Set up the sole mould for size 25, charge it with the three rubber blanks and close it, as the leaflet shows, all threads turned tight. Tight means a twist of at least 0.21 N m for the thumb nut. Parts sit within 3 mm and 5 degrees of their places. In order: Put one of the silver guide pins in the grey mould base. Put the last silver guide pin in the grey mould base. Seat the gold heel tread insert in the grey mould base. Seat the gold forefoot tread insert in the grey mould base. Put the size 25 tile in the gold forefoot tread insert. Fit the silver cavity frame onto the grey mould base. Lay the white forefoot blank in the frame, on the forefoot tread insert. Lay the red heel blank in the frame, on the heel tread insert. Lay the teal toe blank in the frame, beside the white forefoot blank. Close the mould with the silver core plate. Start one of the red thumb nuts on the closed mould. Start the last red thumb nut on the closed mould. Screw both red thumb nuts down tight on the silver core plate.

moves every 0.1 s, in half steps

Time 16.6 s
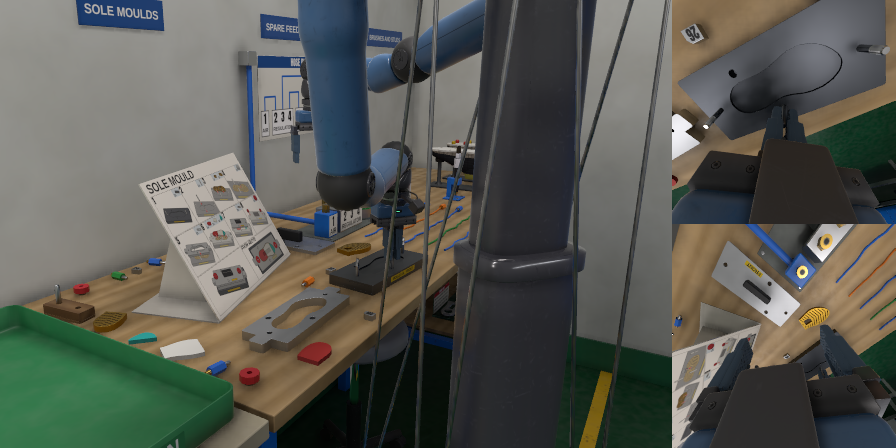C516 R486562626500600500595500532094e541498568 L532609564500600500595500532009e503549489

L501508498
L501508498
L500510500
hold
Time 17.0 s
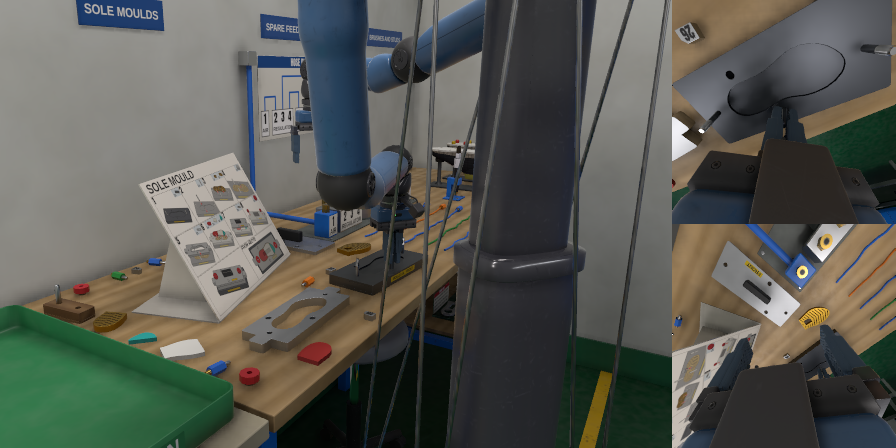C516 R486562626500600500595500532094e541498568 L532611564500600500595500532009e503549489

L500502500
hold
hold
L500500500
R500500500
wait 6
L500500500500500500512
hold
hold
hold
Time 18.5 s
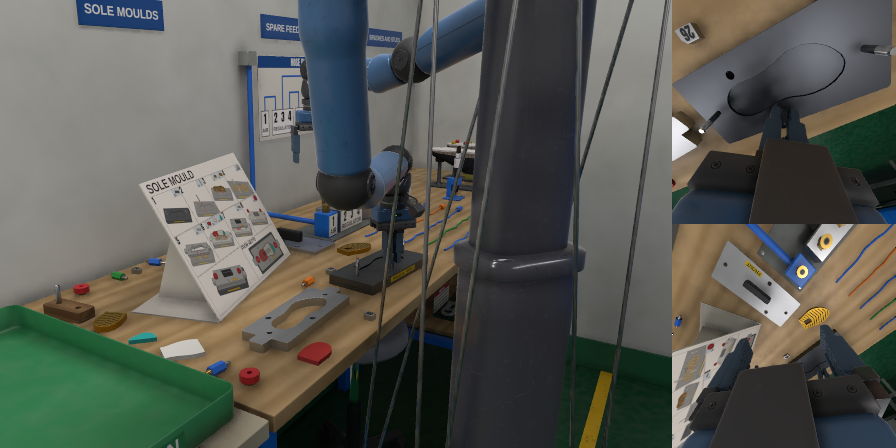C516 R486563626500600500595500532094e541498568 L532611564501600500595500532019e503549489

hold
hold
L501498498
L501492498
